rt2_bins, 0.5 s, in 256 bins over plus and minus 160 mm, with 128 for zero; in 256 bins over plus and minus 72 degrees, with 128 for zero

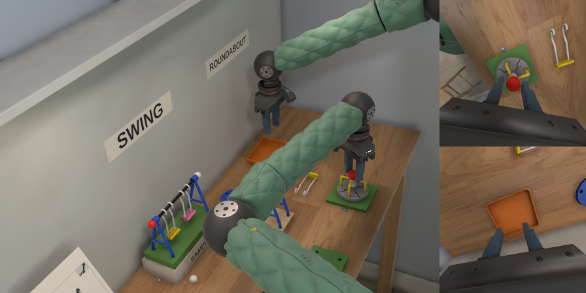R 846 -477 116, 0 0 -100, 1 100 0, 42. L 543 -409 84, 0 -1 -100, 85 -52 0, 37. Base. Camera 115 689 980, 52 -64 -56, -81 -58 -10

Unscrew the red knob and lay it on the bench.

0 128 128 128 128 128 128 159 128 128 128 128 128 31 169 128 128 128
